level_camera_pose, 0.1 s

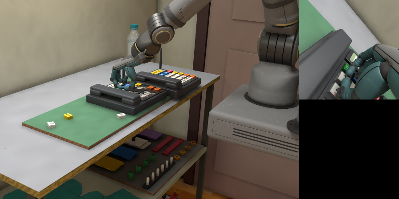R -63 340 955, 0 100 0, -85 0 53, 1, tips 15 29 91, 16 49 92, 5 37 62. Base. Camera 1094, 1 36 93, 100 -4 0
R484585489500600500415500553001t500500500i500500500m500500500 B500500500

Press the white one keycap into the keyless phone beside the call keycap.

R484586489500600500415500553000t500502500i500495500
